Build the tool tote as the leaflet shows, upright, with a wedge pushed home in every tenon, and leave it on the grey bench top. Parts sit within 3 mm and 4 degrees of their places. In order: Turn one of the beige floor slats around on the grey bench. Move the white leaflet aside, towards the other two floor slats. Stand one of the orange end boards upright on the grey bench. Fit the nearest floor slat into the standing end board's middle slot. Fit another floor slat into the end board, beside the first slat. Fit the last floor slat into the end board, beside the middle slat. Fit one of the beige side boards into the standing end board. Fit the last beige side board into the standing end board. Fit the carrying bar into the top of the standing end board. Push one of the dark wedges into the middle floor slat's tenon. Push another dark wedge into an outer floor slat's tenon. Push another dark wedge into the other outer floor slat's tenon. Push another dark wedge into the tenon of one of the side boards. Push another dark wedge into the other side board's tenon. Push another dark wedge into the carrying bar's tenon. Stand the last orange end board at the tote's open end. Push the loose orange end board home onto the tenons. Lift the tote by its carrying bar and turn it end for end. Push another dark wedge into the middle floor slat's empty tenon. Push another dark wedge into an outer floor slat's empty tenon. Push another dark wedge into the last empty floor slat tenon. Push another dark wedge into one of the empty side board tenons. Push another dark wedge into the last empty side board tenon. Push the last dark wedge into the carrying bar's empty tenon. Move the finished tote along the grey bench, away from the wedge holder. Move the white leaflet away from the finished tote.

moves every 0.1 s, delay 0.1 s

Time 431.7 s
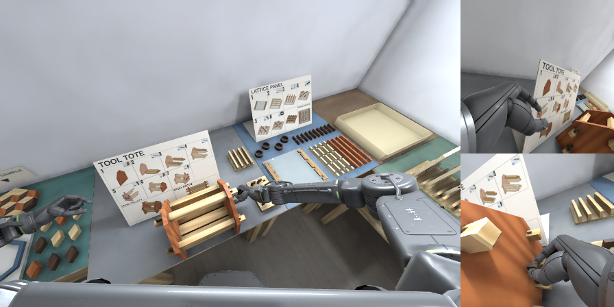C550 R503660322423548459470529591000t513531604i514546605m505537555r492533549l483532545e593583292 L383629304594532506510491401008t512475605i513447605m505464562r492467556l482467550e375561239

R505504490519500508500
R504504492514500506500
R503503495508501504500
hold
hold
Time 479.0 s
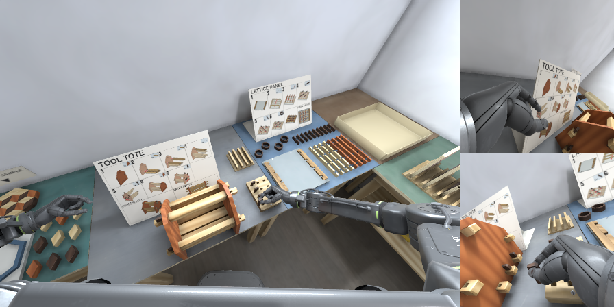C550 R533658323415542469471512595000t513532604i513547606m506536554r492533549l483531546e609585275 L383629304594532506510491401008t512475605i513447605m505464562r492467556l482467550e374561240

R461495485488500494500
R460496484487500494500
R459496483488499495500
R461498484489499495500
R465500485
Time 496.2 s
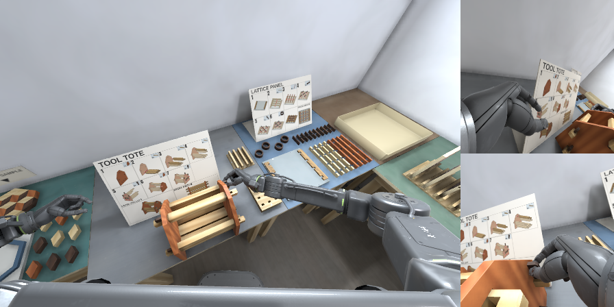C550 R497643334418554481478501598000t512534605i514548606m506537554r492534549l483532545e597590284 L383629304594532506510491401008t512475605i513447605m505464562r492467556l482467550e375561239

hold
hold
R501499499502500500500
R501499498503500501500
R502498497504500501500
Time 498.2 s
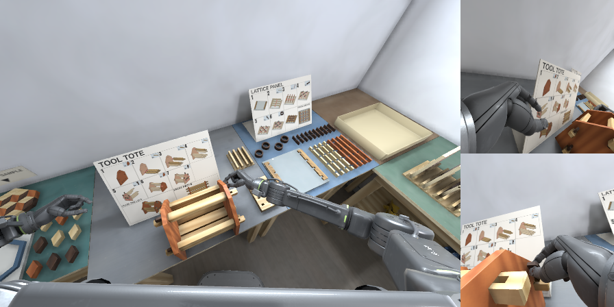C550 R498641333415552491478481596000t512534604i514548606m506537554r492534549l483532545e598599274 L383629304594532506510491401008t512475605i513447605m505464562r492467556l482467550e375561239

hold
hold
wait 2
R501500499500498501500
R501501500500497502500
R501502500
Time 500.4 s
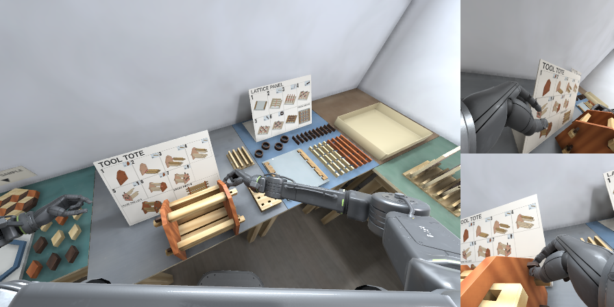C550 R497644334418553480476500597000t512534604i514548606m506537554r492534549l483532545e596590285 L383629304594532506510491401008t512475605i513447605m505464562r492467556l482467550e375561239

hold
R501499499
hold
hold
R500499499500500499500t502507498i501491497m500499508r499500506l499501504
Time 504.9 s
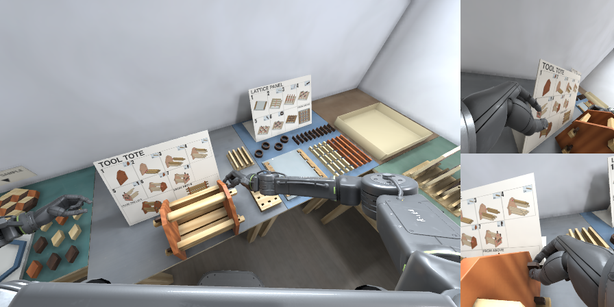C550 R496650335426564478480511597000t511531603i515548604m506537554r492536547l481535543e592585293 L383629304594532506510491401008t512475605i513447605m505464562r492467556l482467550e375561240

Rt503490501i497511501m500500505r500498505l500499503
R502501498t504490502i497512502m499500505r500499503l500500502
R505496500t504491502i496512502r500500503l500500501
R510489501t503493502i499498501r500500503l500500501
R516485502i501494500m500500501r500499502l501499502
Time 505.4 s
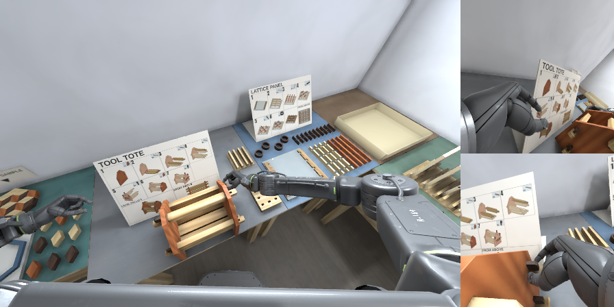C550 R497650335427564478480511597014t512522604i512561606m505537562r492534553l482533547e593583292 L383629304594532506510491401008t512475605i513447605m505464562r492467556l482467550e375561239

R522486503500500501500t501500501r500500502l501499502
R531493506501499502500t499504500r500500501l501500502
R539503507501498504500t498505500i500498500
R549511509502497505500t499504499
R556517509502497506500l500500501
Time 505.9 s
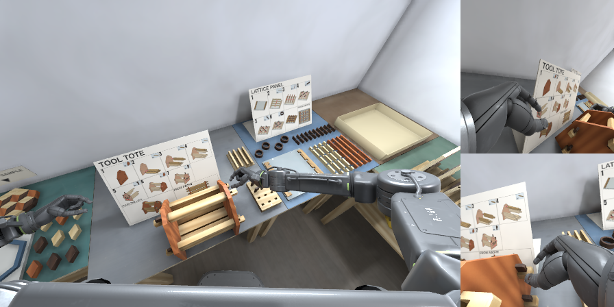C550 R506647337426563478479510597011t513522605i513555605m505536562r492534555l482533549e599579292 L383629304594532506509491401008t512475605i513447605m505464562r492467556l482467550e375561240

R560521509502496507500
R563523509502496507500
R562523510502496507500
R559524509502497507500
R542524505501498505500
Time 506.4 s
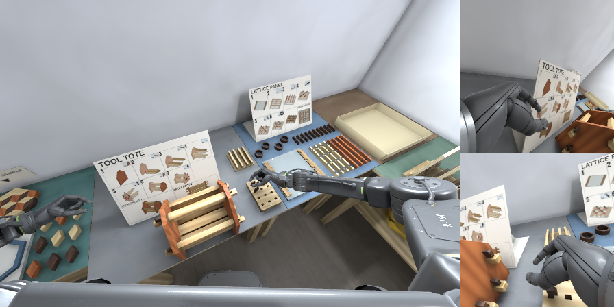C550 R529655342421557475474505596009t513524604i513554606m505537562r492534555l482533550e603580287 L383629304594532506510491401008t512475605i513447605m505464562r492467556l482467550e375561239

R522523500501499503500
R506517497
hold
hold
R500501499500500500500
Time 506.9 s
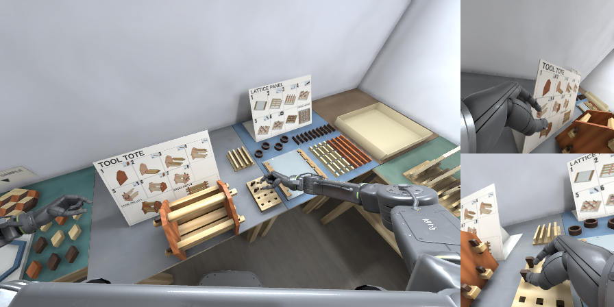C550 R538662343419553474472503596009t513524604i513554606m505537562r492534555l482533550e599585286 L383629304594532506510491401008t512475605i513447605m505464562r492467556l482467550e375561239

R501500499
hold
hold
R495504497
R489509495
R485512494
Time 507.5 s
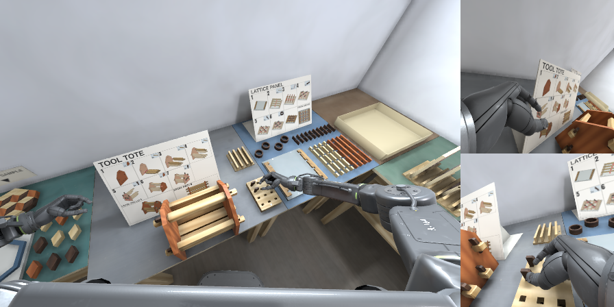C550 R537664342419553474472503596009t513524604i513554606m505537562r492534555l482533550e599586286 L383629304594532506510491401008t512475605i513447605m505464562r492467556l482467550e375561239

R486511495
R490508496
R495504497
hold
hold
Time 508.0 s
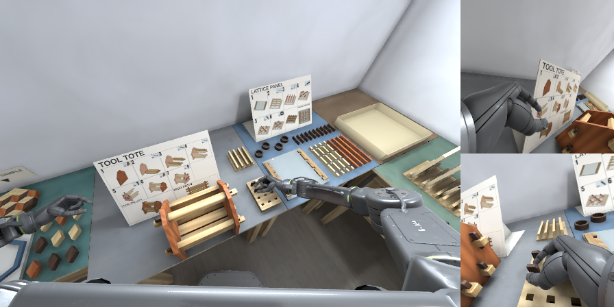C550 R533667341419553474472503596009t513524604i513554606m505537562r492534555l482533550e596589286 L383629304594532506510491401008t512475605i513447605m505464562r492467556l482467550e375561239

hold
Rt499502500i500496500
Rt500504500i501494500
Ri501494500
Rt500504500i501493500
Rt500504500i501494499
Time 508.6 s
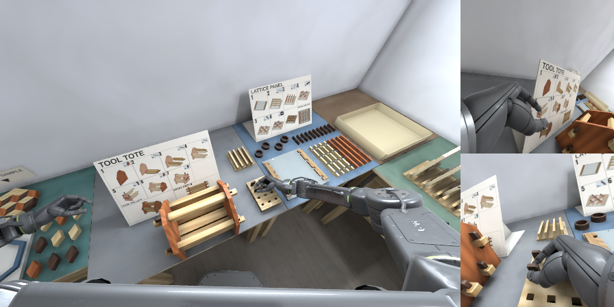C550 R533667341419553474472503596002t513528604i514548606m505537562r492534555l482533550e596589286 L383629304594532506510491401008t512475605i513447605m505464562r492467556l482467550e375561239

Rt500504500i501494499
Rt500501500i500496499
Rt501506498i501493498m500500499r500500499l500500499
Rt501510496i502488495m500500497r500500497l500500498
Rt501511496
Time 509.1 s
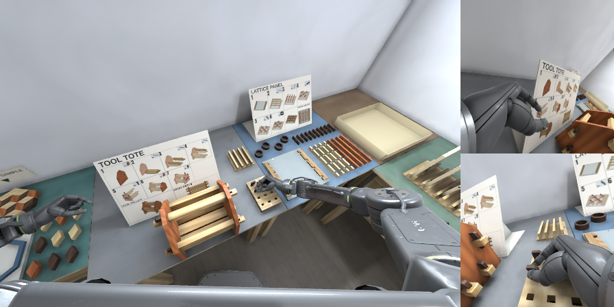C550 R533667341419553474472503596000t513529604i514544606m505537561r492534554l482533549e596589286 L383629304594532506510491401008t512475605i513447605m505464562r492467556l482467550e375561239

Rt501512496i502489496m500500497l501500498
Ri501489496m500500497r500500498l501500498
Rr500500498
Rm500500497r500500498l500500498
hold
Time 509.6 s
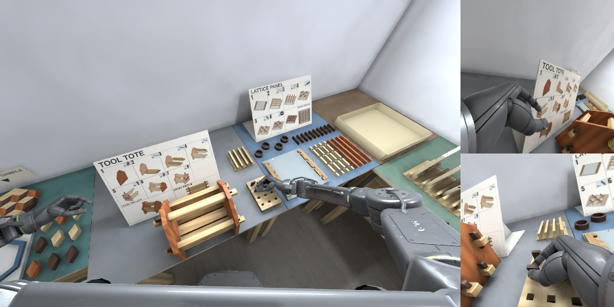C550 R533667341419553474472503596000t512530604i514544606m505537556r492534551l483533546e596589286 L383629304594532506510491401008t512475605i513447605m505464562r492467556l482467550e375561239

Rm500500498r499500498l500500498
Rm500500498r499500498
Rl501499500
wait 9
R501491499
R501482498
R499474494499500500500
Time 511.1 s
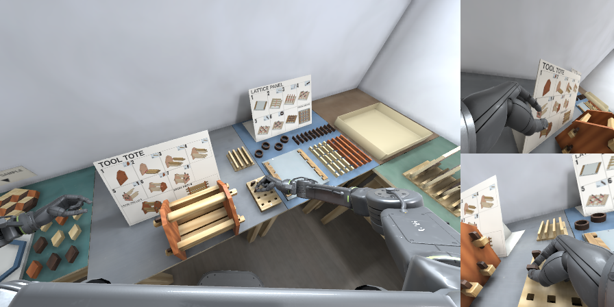C550 R533667341419553474472503596000t512530604i514544606m505537554r491534549l483532545e596589286 L383629304594532506510491401008t512475605i513447605m505464562r492467556l482467550e375561239

R495470488497500499500
R488467474494500498500
R481466461491500496500
R475465450488499495500
R472465445487499494500
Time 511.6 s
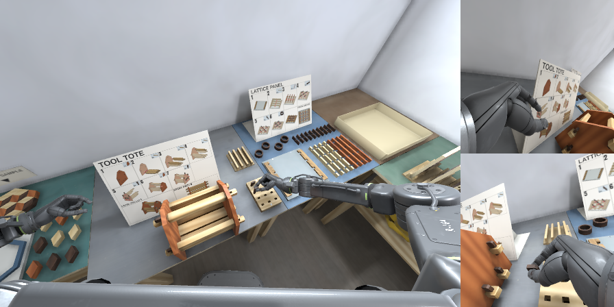C550 R529655334420554472472509596000t512530604i514544606m505537554r491534549l483532545e606580284 L383629304594532506509491401008t512475605i513447605m505464562r492467556l482467550e375561239

R472467444487499494500
R473470447487499495500
R475475453488499496500
R477481461490499497500
R477488470
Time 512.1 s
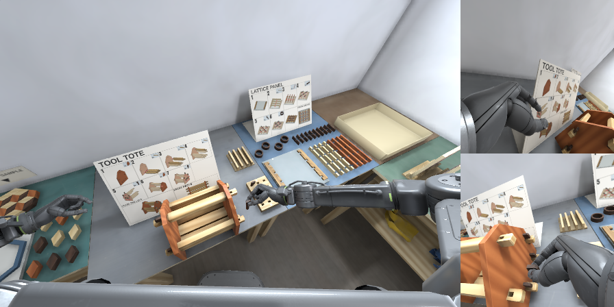C550 R518643313425554463474527593000t512530604i514544606m505537554r491534549l483532545e612569284 L383629304594532506509491401008t512475605i513447605m505464562r492467556l482467550e375561240

R477494478497499499500
R483498486
R491500492
hold
hold
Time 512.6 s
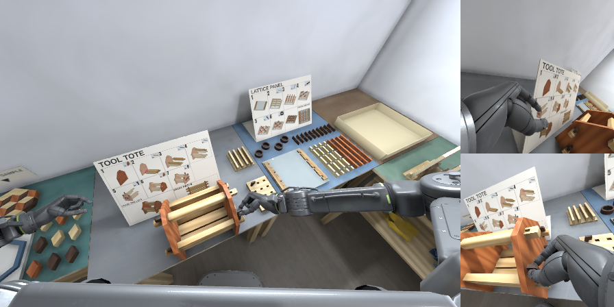C550 R511640305426554459474533591000t512530604i514544606m505537554r491534549l483532545e611570285 L383629304594532506510491401008t512475605i513447605m505464562r492467556l482467550e375561239

hold
hold
hold
R501502499497502499500
R501504499495503499500
R501504500496503499500
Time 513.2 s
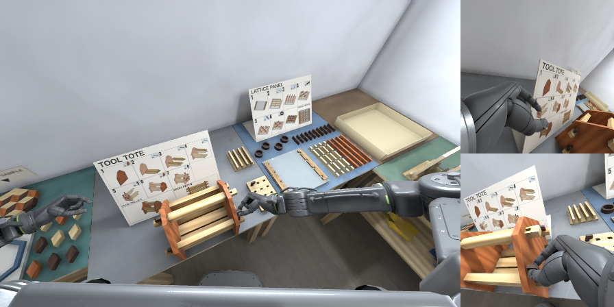C550 R510641305426553459475535590000t512530604i514544606m505537554r491534549l483532545e610570285 L383629304594532506510491401008t512475605i513447605m505464562r492467556l482467550e375561239

R501504500498502499500
R500503500
R500502500
R500501500
R500501501
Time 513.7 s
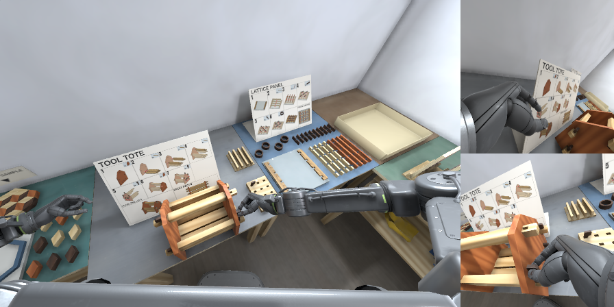C550 R510642305426553459477537590000t512530604i514544606m505537554r491534549l483532545e610571285 L383629304594532506510491401008t512475605i513447605m505464562r492467556l482467550e375561239

hold
R500501501
R501501499503500501500
R502501497506500503500
R503501493511500505500
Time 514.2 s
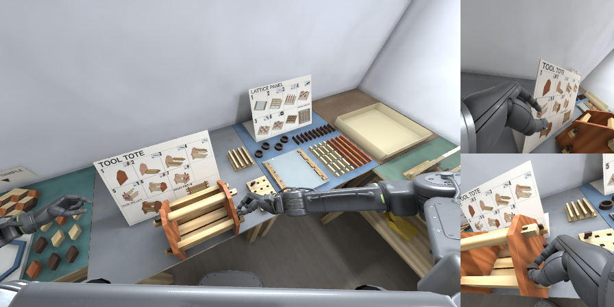C550 R510642305425554460477535591000t513530604i514544606m505537554r491534549l483532545e610573284 L383629304594532506510491401008t512475605i513447605m505464562r492467556l482467550e375561239

R504501491515500507500
R505503489518500508500
R506504489519501508500
R505504492514501506500
R504503495
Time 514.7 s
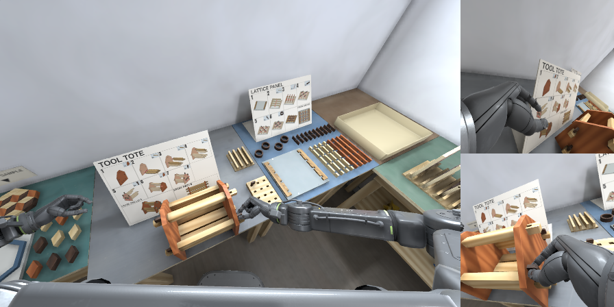C550 R510643303421553471474514596000t512530604i514545606m505537554r491534549l483532545e614583271 L383629304594532506510491401008t512475605i513447605m505464562r492467556l482467550e374561239

hold
hold
hold
hold
R501499499501500500500t501510497i502488495m500500508r500500506l500501504
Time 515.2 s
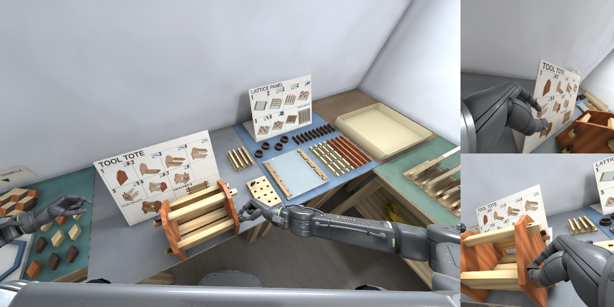C550 R511644302420553474475509596000t512530604i514545606m505537554r491534549l483532545e614587265 L383629304594532506510491401008t512475605i513447605m505464562r492467556l482467550e375561239

R500499499501500499500t503522491i505476488m500500505r500501504l500501502
R500499499501500498500t504531484i507468480m500500501r500501500l500501500
R500500498501500498500
R500500499501501498500t505531484l500500498
R501500498502501498500i507470481m500500497r500500498l500500498
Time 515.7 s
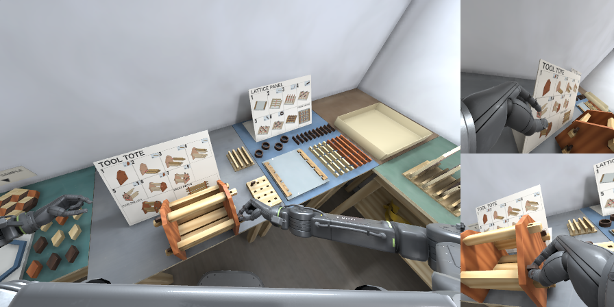C550 R511644302420555474475509596000t511530604i514543605m505536557r492534551l482533546e614587265 L383629304594532506510491401008t512475605i513447605m505464562r492467556l482467550e375561240

R500500498502500498500r500500498
R500500498502500498500
R500501499501500498500m500501498r500501498l500501499
R500503499
R500507499
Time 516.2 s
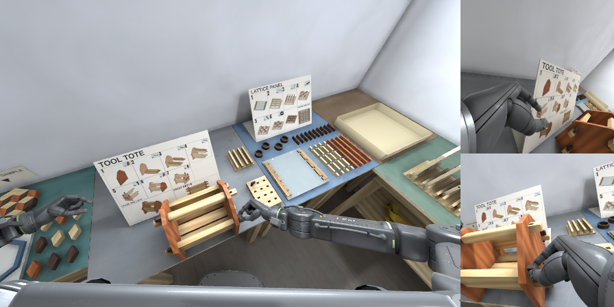C550 R511644302422558476476507597000t511531604i514543605m505537553r492535548l482534544e614587265 L383629304594532506510491401008t512475605i513447605m505464562r492467556l482467550e375561240

R500511498
R501513499500500501500t506530484r500501499l500501499
R501514499499500503500
R501511499
hold
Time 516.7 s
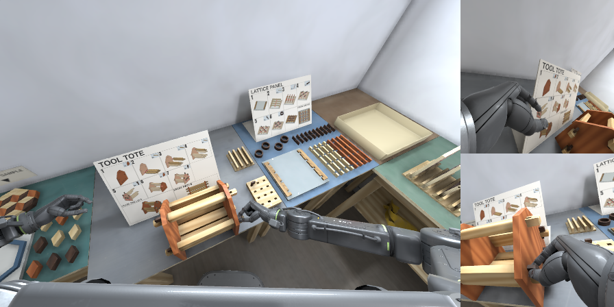C550 R511649302421556475475508597000t512531604i514543605m505538553r492536547l481535543e613590264 L383629304594532506510491401008t512475605i513447605m505464562r492467556l482467550e375561240

hold
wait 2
Rt502516494i503483493
Rt499500500i500500501
Rt500499500i500501500
Rt500499500i500501500
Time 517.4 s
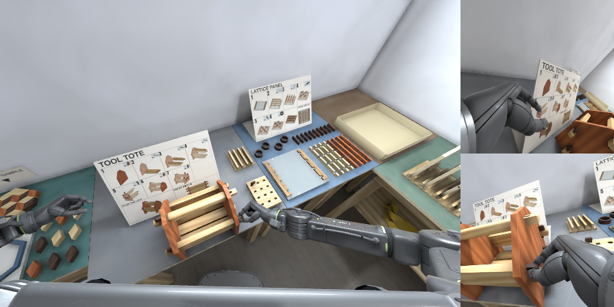C550 R511650302421556475475508597000t512529604i514545606m505538553r492536547l481535543e612591263 L383629304594532506510491401008t512475605i513447605m505464562r492467556l482467550e375562240

Rt500498500i499501500
Rt500498500i499502500
Rt500493500i498509499m500499504r500499503l501499502
Rt501492500i499510498l501498503
Rt501492500i499507499m500498504r500499506l500498504
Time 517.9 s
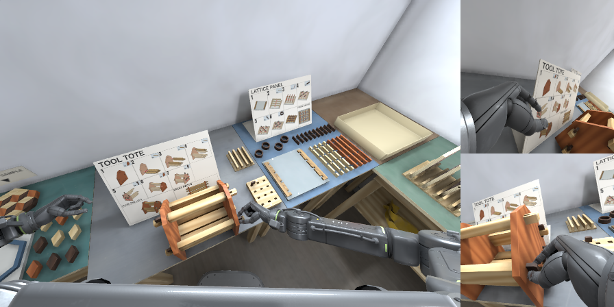C550 R511650302421556475475508597005t512526604i513550606m505537555r492535548l482534544e612591263 L383629304594532506510491401008t512475605i513447605m505464562r492467556l482467550e375561240

Rt501493500m500500505r500499504
R504496500t501495501i500500501r500500503
R509491501t502496501m500501504r500500502l501500501
R515487505m500500502l501500501
R519487511t500503500i500499500m500500502r500500502l501500501
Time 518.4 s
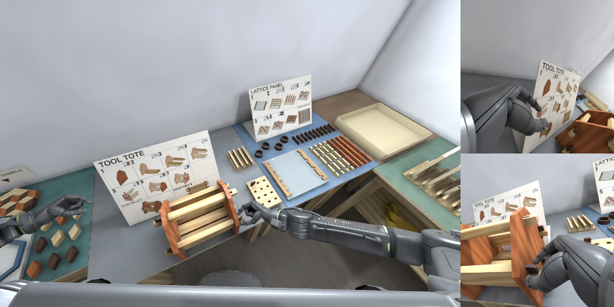C550 R513648303421556475475508597015t513518604i513555606m505536561r492534554l482533548e614589263 L383629304594532506510491401008t512475605i513447605m505464562r492467556l482467550e375561240

R522492520t500506500l500500501
R523500531501499501500t499506500r500499501l500500502
R525507540
R526512548501499502500
R527515552501499502500e488499523
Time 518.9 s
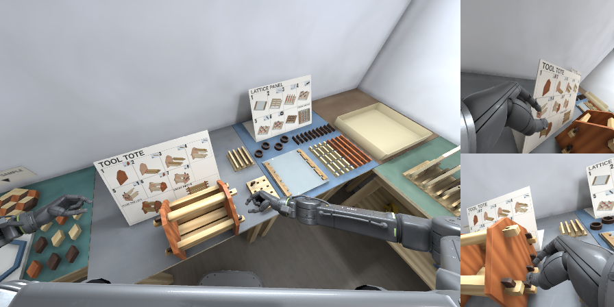C550 R521647314420555475474507596009t513524604i513555605m505536562r492534555l482533550e615584268 L383629304594532506510491401008t512475605i513447605m505464562r492467556l482467550e375561240

R528516555502499502500e483504523
R528517555502499501500e479508524
R528518555502499501500
R527519554
R526520554501499501500
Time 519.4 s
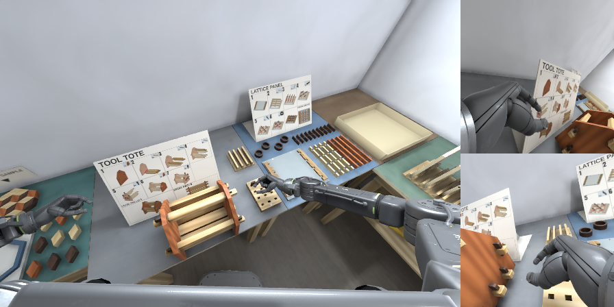C550 R531655336419553474472504596008t512524604i513555605m505536562r492534555l482533550e608585277 L383629304594532506510491401008t512475605i513447605m505464562r492467556l482467550e375561239

R518519545
R505520529501500500500
R496516514
hold
hold
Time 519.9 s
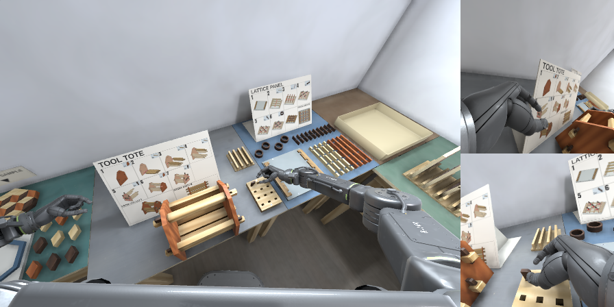C550 R535662350419553474471503596008t512524604i513555605m505536562r492534555l482533550e594591286 L383629304594532506510491401008t512475605i513447605m505464562r492467556l482467550e375561239

hold
hold
hold
hold
R495505497
R489509496
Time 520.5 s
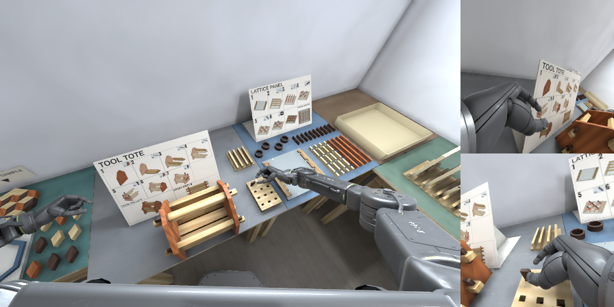C550 R535663350419553474471503596008t512524604i513555605m505536562r492534555l482533550e593592286 L383629304594532506510491401008t512475605i513447605m505464562r492467556l482467550e375561239

R486512494
R486511495
R490508496
R495504497
hold
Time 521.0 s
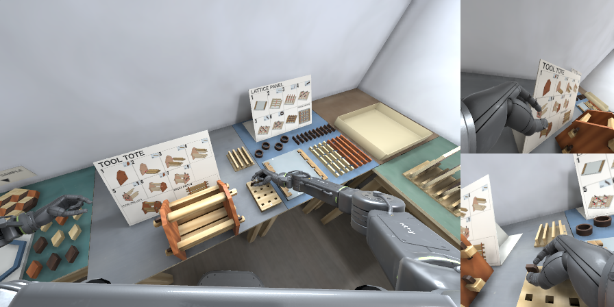C550 R530667349419553474471503596008t512524604i513555605m505536562r492534555l482533550e589595286 L383629304594532506510491401008t512475605i513447605m505464562r492467556l482467550e375561239

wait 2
Rt500502500i500497500
Rt500504500i500495500
Rt500504500i500494500
Rt500505500i501494500
Rt500505500i501494500
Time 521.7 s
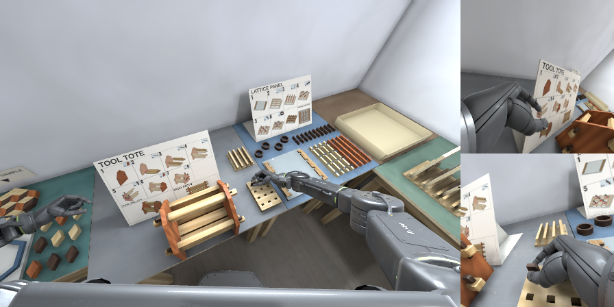C550 R529667349419553474471503596003t513527605i513550606m505536562r492534555l482533550e589595286 L383629304594532506510491401008t512475605i513447605m505464562r492467556l482467550e375561239

Rt500505500i501494500
Rt500501499i500497499
Rt501506498i501493497m500500499r500500499l500500499
Rt501510496i502490495m500500497r500500497l500500498
Rt501512496i502490496l501500498
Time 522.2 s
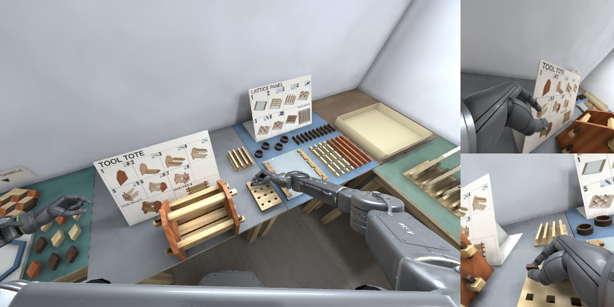C550 R529667349419553474471503596000t513530605i514546606m505536562r492533555l482533550e589595286 L383629304594532506510491401008t512475605i513447605m505464562r492467556l482467550e375561239

Rm500500497l501501498
Rm500500497r500500498l501501498
Rt501510497r500500498
Rm500500497r500500498l500500498
hold
Rm500500497r500500498l500500498
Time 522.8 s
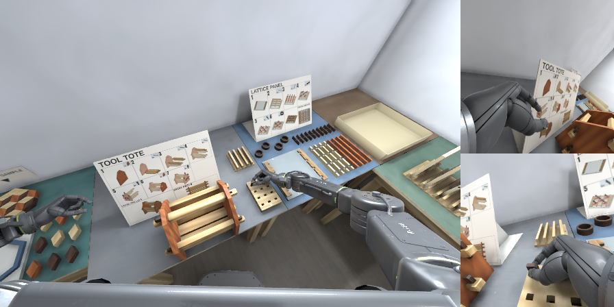C550 R529667349419553474471503596000t513531604i514546605m505537556r492533551l482533545e589595286 L383629304594532506510491401008t512475605i513447605m505464562r492467556l482467550e375561239

hold
Rr500500498l501499500
hold
hold
Rl501499501
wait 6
R501492499
R501484499
R500476498
R499471496499500500500
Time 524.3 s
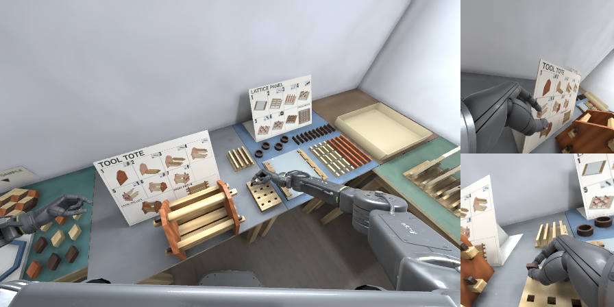C550 R529665349419553474471503596000t513531604i514546605m505537554r492533549l483532545e590594286 L383629304594532506510491401008t512475605i513447605m505464562r492467556l482467550e375561239

R496462494497500499500
R492454490495500498500
R489446486493500497500
R487441482492500496500
R485439480491500496500
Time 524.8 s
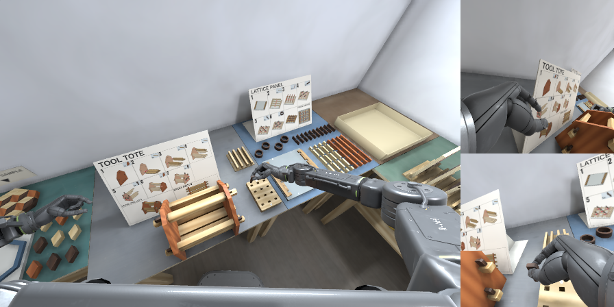C550 R527650346421554472472508596000t513531604i514546605m505537554r492533549l483532545e602581287 L383629304594532506509491401008t512475605i513447605m505464562r492467556l482467550e375561239

R484439479490500496500
R482440477490499496500
R480444474490499496500
R475455468490499496500
R470468463491499496500
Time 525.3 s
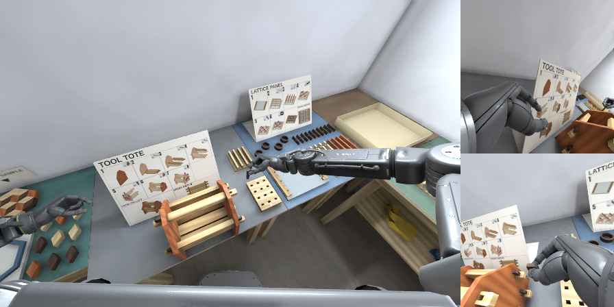C550 R519624337424555465473523594000t513531604i514546605m505537554r492533549l483532545e607551294 L383629304594532506509491401008t512475605i513447605m505464562r492467556l482467550e375561239

R469483463492500497500
R469493466493499497500
R472499473e482495514
R475502480e488505510
R484502488
